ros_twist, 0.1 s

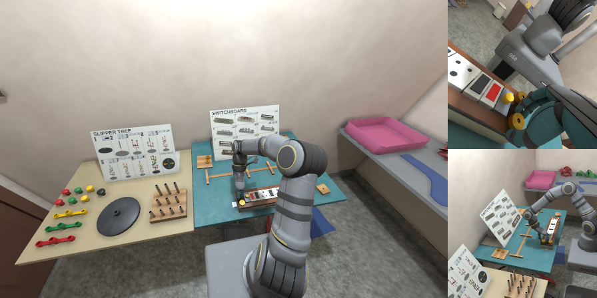R 365 9 64, -1 1 -100, -96 26 1, 27, tips 12 20 104, 20 59 105, 5 60 105. Base. Head -10 44. Camera 21 145 695, 71 -12 -69, -17 -98 0

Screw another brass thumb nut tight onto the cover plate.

twist: {linear: {x: 0.000, y: 0.000, z: 0.000}, angular: {x: 0.00, y: 0.00, z: 0.00}}
gripper: {position: 0.028}
thumb: {thumb_x: 0.000, thumb_y: 0.000, thumb_z: 0.000}
index: {index_x: 0.000, index_y: 0.000, index_z: 0.000}
middle: {middle_x: 0.000, middle_y: 0.000, middle_z: 0.000}
cmd_vel: {linear: {x: 0.000, y: 0.000}, angular: {z: 0.00}}
head: {pan: 0.00, tilt: 0.00}
